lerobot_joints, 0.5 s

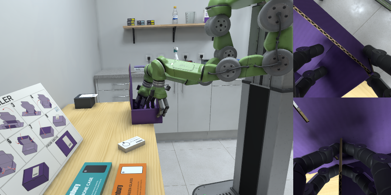R joints 10 -19 52 74 24 -104 -37, 520 -310 24, 31 -20 -93, 52 85 -1, 0, tips 18 -7 145, 18 5 145, -18 3 144, -18 -8 145. L joints -36 -8 75 31 39 -111 13, 463 -103 53, 7 -13 -99, -50 86 -15, 55, tips 19 37 147, 18 -34 146, -18 -31 146, -18 30 146. Torso joints 722. Base. Camera 707 860 404, -19 -95 -26, -98 21 -4
{"right_j1.pos": 10.0, "right_j2.pos": -19.5, "right_j3.pos": 51.6, "right_j4.pos": 73.9, "right_j5.pos": 24.3, "right_j6.pos": -103.7, "right_j7.pos": -37.1, "right_grip.pos": 0, "right_thumb_x.pos": 18.1, "right_thumb_y.pos": -6.9, "right_thumb_z.pos": 144.7, "right_index_x.pos": 18.4, "right_index_y.pos": 4.8, "right_index_z.pos": 144.7, "right_middle_x.pos": -18.4, "right_middle_y.pos": 3.3, "right_middle_z.pos": 144.2, "right_ring_x.pos": -18.4, "right_ring_y.pos": -8.3, "right_ring_z.pos": 144.6, "left_j1.pos": -36.4, "left_j2.pos": -7.5, "left_j3.pos": 74.9, "left_j4.pos": 31.3, "left_j5.pos": 39.3, "left_j6.pos": -111.0, "left_j7.pos": 13.0, "left_grip.pos": 43, "left_thumb_x.pos": 18.7, "left_thumb_y.pos": 36.9, "left_thumb_z.pos": 146.5, "left_index_x.pos": 18.4, "left_index_y.pos": -33.8, "left_index_z.pos": 146.3, "left_middle_x.pos": -18.4, "left_middle_y.pos": -30.8, "left_middle_z.pos": 145.7, "left_ring_x.pos": -18.4, "left_ring_y.pos": 29.7, "left_ring_z.pos": 145.8, "t1.pos": 722.4, "forward.pos": 0.0, "left.pos": 0.0, "turn_left.pos": 0.0}

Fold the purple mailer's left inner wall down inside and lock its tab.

{"right_j1.pos": 10.2, "right_j2.pos": -18.9, "right_j3.pos": 50.5, "right_j4.pos": 72.5, "right_j5.pos": 24.4, "right_j6.pos": -103.1, "right_j7.pos": -37.5, "right_grip.pos": 0, "right_thumb_x.pos": 18.6, "right_thumb_y.pos": 23.6, "right_thumb_z.pos": 123.7, "right_index_x.pos": 18.4, "right_index_y.pos": -37.2, "right_index_z.pos": 110.1, "right_middle_x.pos": -18.4, "right_middle_y.pos": -37.8, "right_middle_z.pos": 109.4, "right_ring_x.pos": -18.4, "right_ring_y.pos": 36.0, "right_ring_z.pos": 110.7, "left_j1.pos": -38.0, "left_j2.pos": 4.6, "left_j3.pos": 69.3, "left_j4.pos": 19.6, "left_j5.pos": 38.9, "left_j6.pos": -117.2, "left_j7.pos": 23.7, "left_grip.pos": 41, "left_thumb_x.pos": 18.7, "left_thumb_y.pos": 33.7, "left_thumb_z.pos": 146.5, "left_index_x.pos": 18.4, "left_index_y.pos": -33.8, "left_index_z.pos": 146.8, "left_middle_x.pos": -18.4, "left_middle_y.pos": -36.0, "left_middle_z.pos": 147.0, "left_ring_x.pos": -18.4, "left_ring_y.pos": 36.3, "left_ring_z.pos": 146.8, "t1.pos": 721.5, "forward.pos": 0.0, "left.pos": 0.0, "turn_left.pos": 0.0}
